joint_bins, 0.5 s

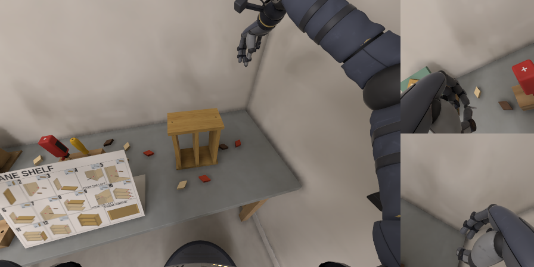R joints 104 28 -78 63 77 -79 26, 701 -168 462, 0 0 -100, 98 18 0, 21, tips 16 29 124, 24 65 125, 6 65 125, -10 40 66, -22 39 59. L joints 131 98 -123 73 78 -59 7, 430 736 268, 0 1 -100, -87 -49 0, 0, tips 17 -34 106, 19 -55 108, 6 -44 72, -10 -40 65, -22 -39 58. Torso joints 780. Base. Head 0 47. Camera 130 0 671, 68 0 -73, 0 -100 0

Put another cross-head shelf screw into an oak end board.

128 128 128 128 128 128 128 54 128 128 128 128 128 128 128 128 128 128 128 128 128 128 128 118 117 143 182 123 112 158 0 128 128 128 128 128 128 128 128 128 128 128 128 128 128 128 128 128 128 128 128 128
